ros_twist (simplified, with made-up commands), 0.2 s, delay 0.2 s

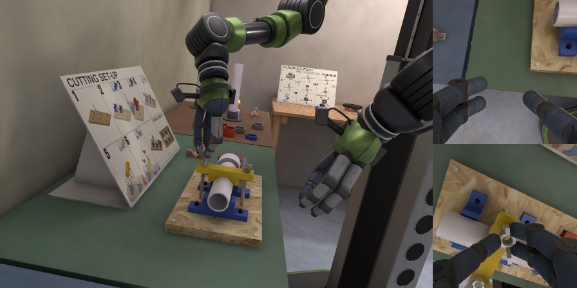R 532 108 922, 1 -6 -100, 16 -99 6, 7, tips 0 -12 145, 12 12 146, -12 12 147. L 400 317 914, 52 -2 -85, -33 -93 -18, 37, tips 0 28 145, 12 -27 147, -12 -27 147. Base. Camera 675 716 1135, -25 -92 -31, -97 22 11

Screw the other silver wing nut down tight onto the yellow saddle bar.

right_twist: {linear: {x: 0.002, y: 0.001, z: -0.032}, angular: {x: 0.01, y: -0.01, z: 0.02}}
right_gripper: {position: 0.000}
right_thumb: {thumb_x: 0.000, thumb_y: 0.000, thumb_z: 0.000}
right_index: {index_x: 0.000, index_y: 0.000, index_z: 0.000}
right_middle: {middle_x: 0.000, middle_y: 0.000, middle_z: 0.000}
left_twist: {linear: {x: 0.000, y: 0.000, z: 0.000}, angular: {x: 0.00, y: 0.00, z: 0.00}}
left_gripper: {position: 0.038}
left_thumb: {thumb_x: 0.000, thumb_y: 0.000, thumb_z: 0.000}
left_index: {index_x: 0.000, index_y: 0.000, index_z: 0.000}
left_middle: {middle_x: 0.000, middle_y: 0.000, middle_z: 0.000}
cmd_vel: {linear: {x: 0.000, y: 0.000}, angular: {z: 0.00}}
